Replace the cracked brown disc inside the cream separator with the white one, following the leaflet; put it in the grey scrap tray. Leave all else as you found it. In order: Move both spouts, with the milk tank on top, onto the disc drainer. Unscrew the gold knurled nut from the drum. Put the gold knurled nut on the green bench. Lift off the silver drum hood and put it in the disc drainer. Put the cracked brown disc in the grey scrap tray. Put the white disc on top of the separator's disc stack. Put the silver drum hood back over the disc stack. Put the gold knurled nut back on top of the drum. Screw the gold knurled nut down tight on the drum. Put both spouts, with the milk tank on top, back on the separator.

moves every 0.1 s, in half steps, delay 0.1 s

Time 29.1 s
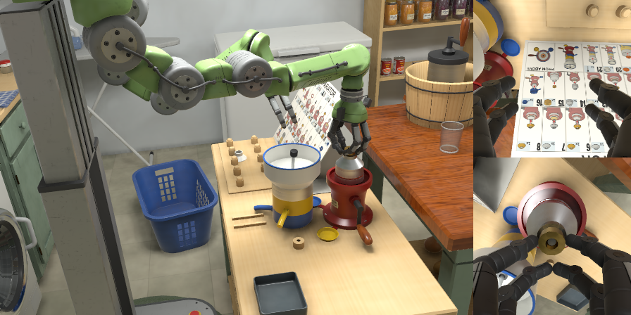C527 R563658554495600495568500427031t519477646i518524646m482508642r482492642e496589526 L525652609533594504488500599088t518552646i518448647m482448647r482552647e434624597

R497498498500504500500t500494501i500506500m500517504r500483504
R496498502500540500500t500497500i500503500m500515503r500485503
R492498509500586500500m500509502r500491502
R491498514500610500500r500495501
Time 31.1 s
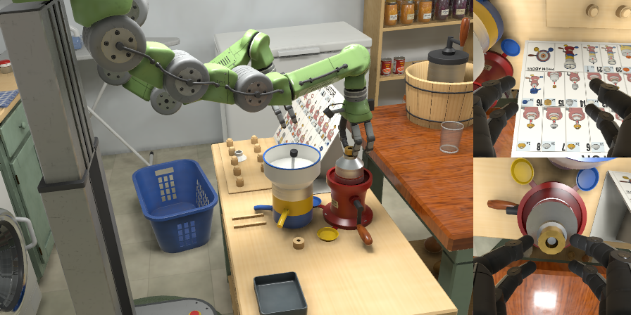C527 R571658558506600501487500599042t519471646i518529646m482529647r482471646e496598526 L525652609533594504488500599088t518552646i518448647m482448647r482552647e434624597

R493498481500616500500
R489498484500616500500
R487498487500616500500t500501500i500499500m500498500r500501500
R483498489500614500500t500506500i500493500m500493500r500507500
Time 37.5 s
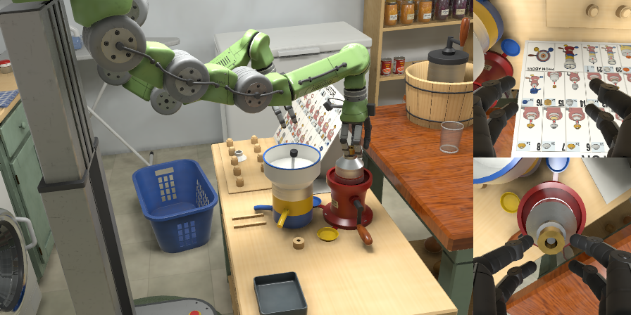C527 R570658555506600496559500581042t518471646i518529646m482529647r482472646e496599526 L525652609533594504488500599088t518552646i518448647m482448647r482552647e434624597

R486498489500614500500t500509500i500491500m500490500r500509500
R484498492500602500500t500504500i500497500m500498499r500502500
R489498495500558500500t500511496i500483495m500483494r500517495
R495498497t500522491i500468486m500468485r500531486
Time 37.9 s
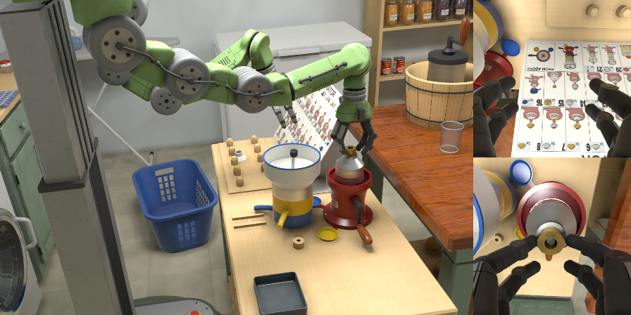C527 R568658553501600493599500516031t518476646i518523646m482523646r482477646e496599526 L525652609533594504488500599088t518552646i518448647m482448647r482552647e434624597

Rt500532483i500456473m500457473r500543473
Rt500532483i500457473m500469480r500531480
R498496499500486500500t500534482i500456473m500472483r500528482
R505496503500442500500m500473484r500528483
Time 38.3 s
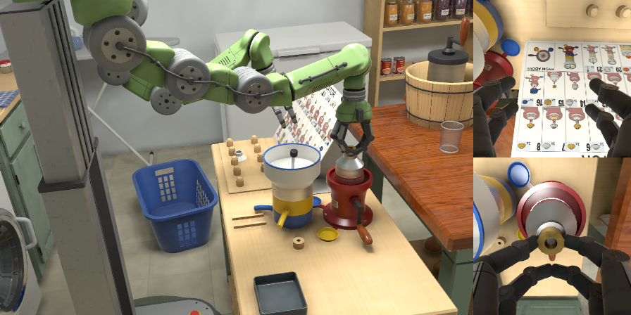C527 R568658553501600493598500518024t518479645i518519645m482504639r482494640e496599526 L525652609533594504488500599088t518552646i518448647m482448647r482552647e434624597

R511496505500402500500t500533484i500457474r500527483
R510496506501386498500t500531484i500458475m500475483r500526483
R508496510503384499500t500530486i500459477m500476485r500525485
R506496513500384500500t500528487i500461478m500478486r500523486
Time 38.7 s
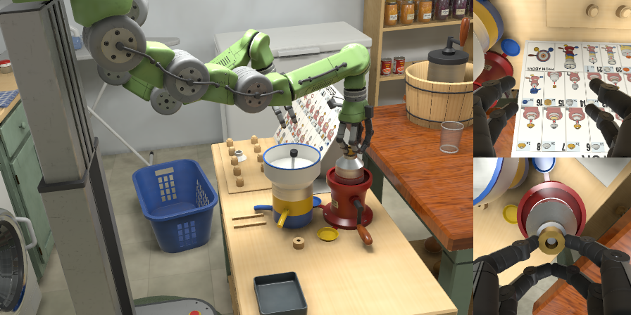C527 R570658555506600496555500583024t518480645i518520645m482504640r482494641e496599526 L525652609533594504488500599088t518552646i518448647m482448647r482552647e434624597

R503496514500384500500t500527487i500462479m500479487r500522487
R498496515500384500500t500526488i500463481m500480488r500521488
R494498513500384500500t500526489i500464482m500481489
R491496514500384500500t500525489i500465482m500482489r500520489
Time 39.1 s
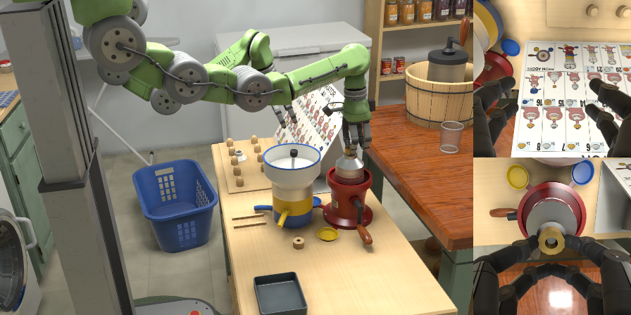C527 R571658558507600501481500598024t519480645i518520645m482504640r482494641e496598526 L525652609533594504488500599088t518552646i518448647m482448647r482552647e434624597

R488496511500384500500r500519489
R486498510500384500500t500524490i500466483m500484490r500518490
R484498506500384500500t500523490i500467484m500484491r500517491
R482498503500384500500t500522491i500468485m500485492
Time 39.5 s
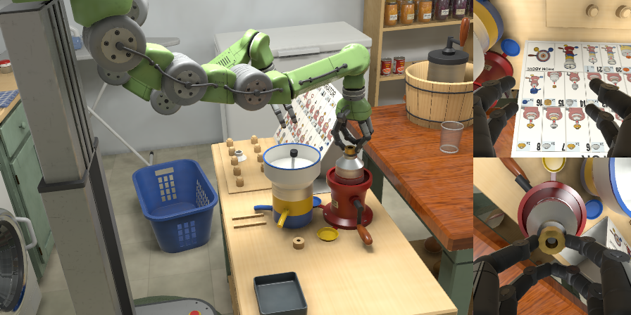C527 R568658561503600506407500537024t519480646i518520646m482504641r482494641e495597526 L525652609533594504488500599088t518552646i518448647m482448647r482552647e434624597

R482498498500382500500i500469485m500486492r500516492
R482498495500382500500t500521491i500469486r500515492
R484498492500384500500i500470486m500487492
R486498489500384500500
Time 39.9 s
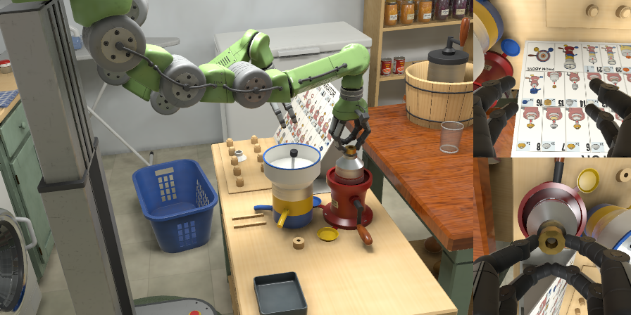C527 R565658561497600506413500452024t519480646i518520646m482504641r482494641e495595526 L525652609533594504488500599088t518552646i518448647m482448647r482552647e434624597

R487498487500384500500t499520492i500470487m500487493r500514493e504490500
R489498484500384500500
R492498483500384500500
R495498482500384500500
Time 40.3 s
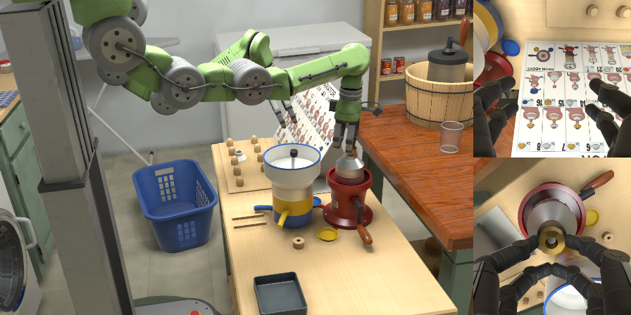C527 R563658558494600502471500404025t518479646i518520646m482504641r482494641e495594526 L525652609533594504488500599088t518552646i518448647m482448647r482552647e434624597

R499498483500382500500t500514495i500480492m500492496r500509495
R504498483500382500500t500503499i500495499m500498499r500502499
R504498486500398500500t500499500i500501500m500501500r500499500
R501498491500442500500t500499500i500501500m500501500r500499500
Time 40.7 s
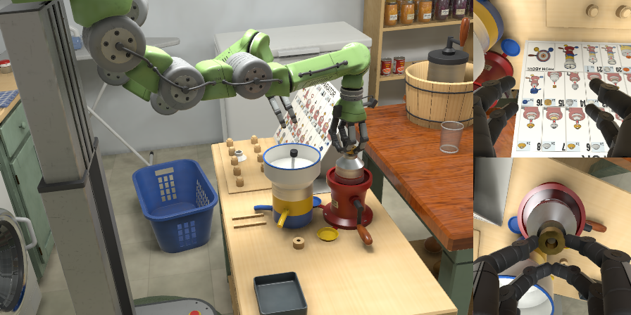C527 R563657554495600496562500422028t518478646i518521646m482506641r482492642e496589526 L525652609533594504488500599088t518552646i518448647m482448647r482552647e434624597

Rt500499500i500501500m500501500r500499500
Rt500498500i500502500m500502500r500498500
Rt500493500i500507500m500511502r500489502
Rt500492500i500507500m500517504r500484503
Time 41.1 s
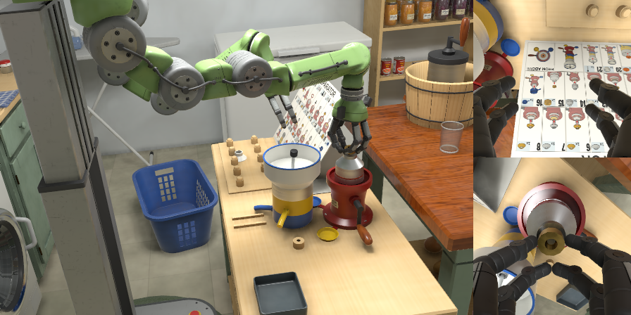C527 R564657554495600495568500427034t518474646i518525646m482509642r482489642e496589526 L525652609533594504488500599088t518552646i518448647m482448647r482552647e434624597

R494498501500522500500t500495500i500504500m500517504r500485503
R491498506500568500500t501500500m500512503r500489503
R490498512500604500500m500507501
R493500515500616500500t500502500m500504501
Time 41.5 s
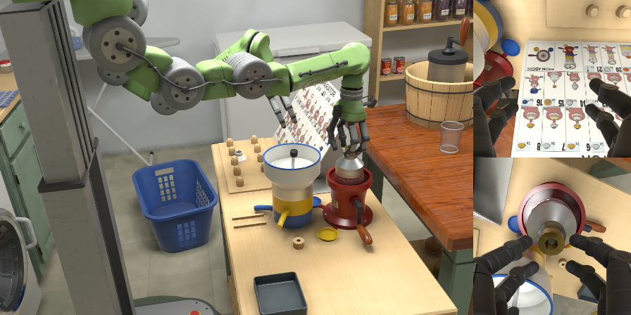C527 R563657555494600497539500408043t518470646i518529646m482526646r482474646e496590526 L525652609533594504488500599088t518552646i518448647m482448647r482552647e434624597

R498498515500616500500r500498500
R499498513500614500500
R504498512500616500500r500499500
R507498511500616500500
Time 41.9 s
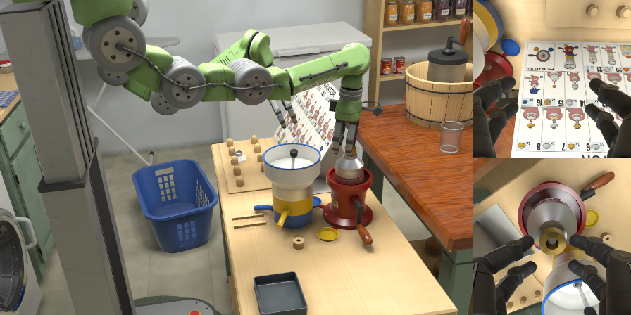C527 R563658559494600503453500412041t518471646i518529646m482529647r482471646e496594526 L525652609533594504488500599088t518552646i518448647m482448647r482552647e434624597

R509498508501616498500
R510498506501616498500
R512498503500616500500
R514498500500616500500
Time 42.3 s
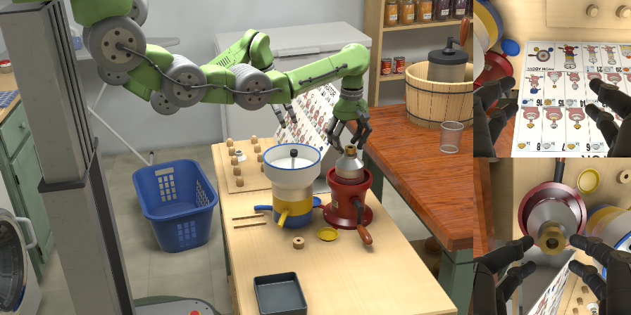C527 R566657561499600507400500491041t518471646i518529646m482529647r482471646e496597526 L525652609533594504488500599088t518552646i518448647m482448647r482552647e434624597

R513498494500616500500
R513498491500616500500
R511498490500616500500
R509498486500616500500
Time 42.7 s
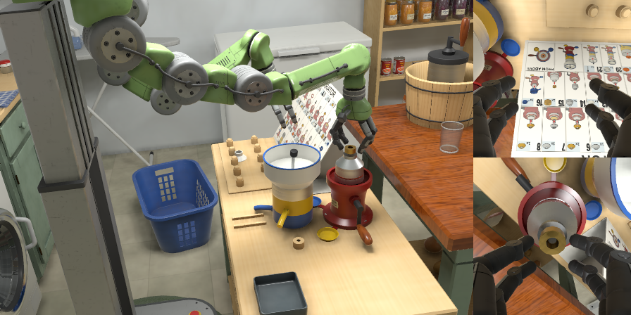C527 R570657560504600505423500564041t518471646i518529646m482529647r482471646e496598526 L525652609533594504488500599088t518552646i518448647m482448647r482552647e434624597

R505498484498616499500
R502498482498616499500
R497498482500616500500
R495498482500616500500
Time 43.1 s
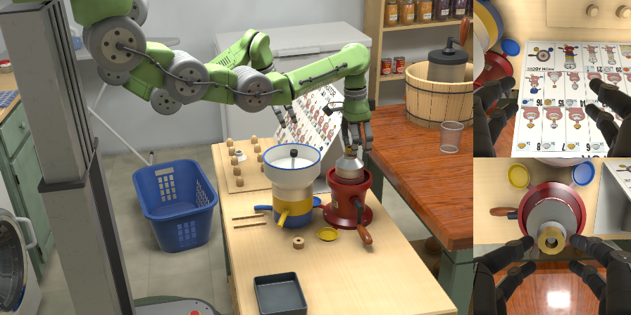C527 R571657557507600499512500599041t518471646i518529646m482529647r482471646e496599526 L525652609533594504488500599088t518552646i518448647m482448647r482552647e434624597

R492498483500614500500
R488498485500614500500
R485498486500616500500t500504500i500496500m500495500r500505500
R483498489500616500500t500510500i500490500m500489500r500510500
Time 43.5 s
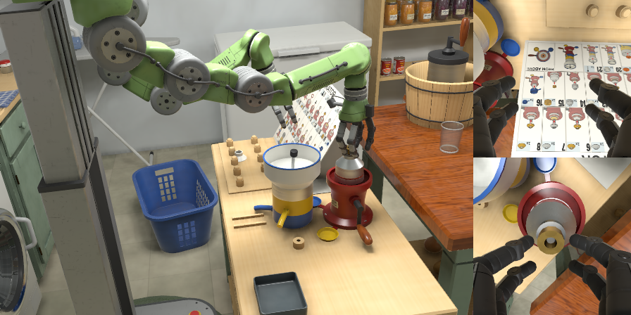C527 R569657554504600495578500563041t518471646i518529646m482528647r482471646e496599526 L525652609533594504488500599088t518552646i518448647m482448647r482552647e434624597

R485498493500594500500t500503499i500495499m500494499r500506499
R490498496498548499500t500514495i500479493m500479492r500521493
Rt500525488i500465482m500465481r500535482
Rt500534482i500456472m500459473r500541473
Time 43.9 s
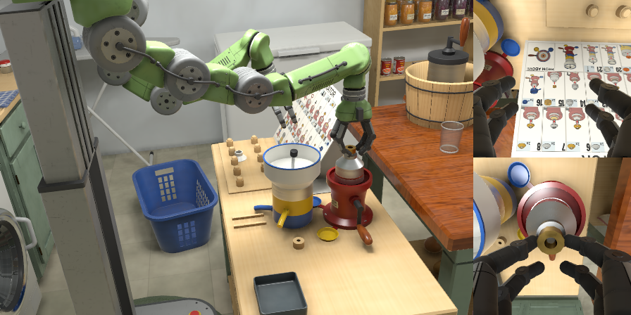C527 R567658553501600493599500513026t518478645i518520645m482511642r482488643e496599526 L525652609533594504488500599088t518552646i518448647m482448647r482552647e434624597

Rm500473482r500528481
R500496500500478500500t500534482i500455472m500472482r500529481
R506496502502434501500t500533483i500456473m500473483r500528482
R508496505502400501500m500474483r500527482
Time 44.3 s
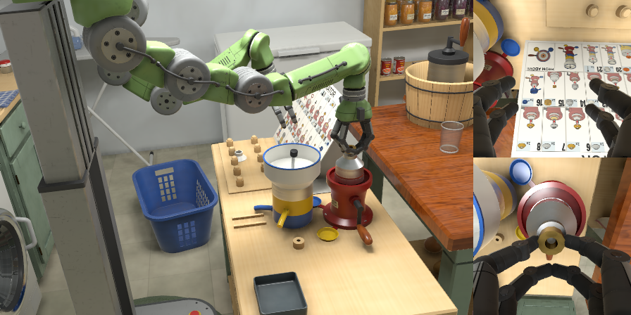C527 R568658553502600493593501536024t518480645i518520645m482504640r482495640e496599526 L525652609533594504488500599088t518552646i518448647m482448647r482552647e434624597

R509496508501390498500t501531485i500457475m500475484r500526483
R508496510501390498500t501529486i500459476m500476485r500525484
R504496512500388500500i500460477m500477486r500524485
R501496513500388500500t499528487i500461478m500478487r500523486
